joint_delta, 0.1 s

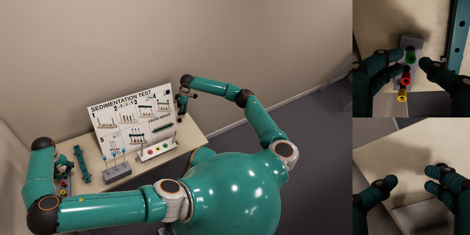R joints 89 31 -77 64 88 -83 -120, 559 -77 899, 1 0 -100, -98 17 -1, 35, tips 0 -27 145, 12 25 147, -12 25 147. L joints 68 106 -84 92 -73 67 -89, 348 581 927, 1 -1 -100, 4 -100 1, 19, tips 0 19 145, 12 -18 147, -12 -18 147. Torso joints 486. Base. Camera -137 381 1888, 52 -33 -79, -37 -92 14

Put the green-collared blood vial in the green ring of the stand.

R496531490615501506474501t500500501i500500500m500500500 L491491495499497484504492t500495500i500505500m500505500 B500500500
